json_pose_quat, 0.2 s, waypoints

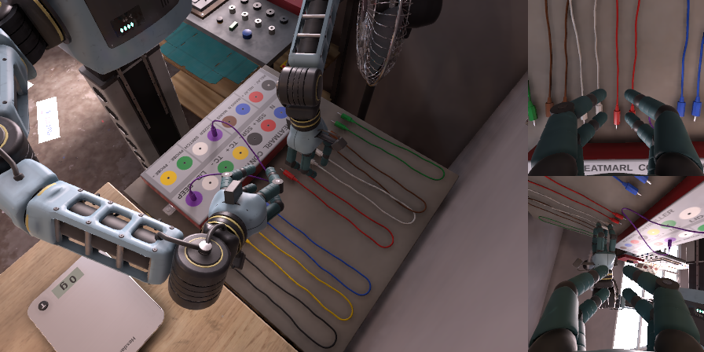R 539 -126 221, -29 81 -50, -90 -42 -16, 18, tips 19 -17 131, 19 17 131, -19 17 131, -19 -17 131. L 538 45 59, 20 0 -98, -3 -100 0, 23, tips 19 19 131, 19 -20 132, -19 -20 131, -19 21 131. Base. Camera 745 -328 751, -34 35 -87, 77 64 -4
{"right": {"position": [0.539, -0.126, 0.221], "rotation": [0.323, -0.751, 0.432, 0.381], "gripper": 0.018, "thumb": [0.019, -0.017, 0.131], "index": [0.019, 0.017, 0.131], "middle": [-0.019, 0.017, 0.131], "ring": [-0.019, -0.017, 0.131]}, "left": {"position": [0.538, 0.045, 0.059], "rotation": [0.000, 0.995, -0.014, 0.103], "gripper": 0.023, "thumb": [0.019, 0.019, 0.131], "index": [0.019, -0.020, 0.132], "middle": [-0.019, -0.020, 0.131], "ring": [-0.019, 0.021, 0.131]}, "base": [0.000, 0.000, 0.000]}

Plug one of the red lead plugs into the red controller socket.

{"right": {"gripper": 0.017, "ring": [-0.019, -0.016, 0.131]}, "left": {"position": [0.537, 0.045, 0.036], "rotation": [0.003, 0.995, -0.009, 0.103], "gripper": 0.012, "thumb": [0.019, 0.017, 0.130], "index": [0.019, -0.017, 0.131], "middle": [-0.019, -0.017, 0.131], "ring": [-0.019, 0.017, 0.130]}, "base": [0.001, 0.000, 0.000]}
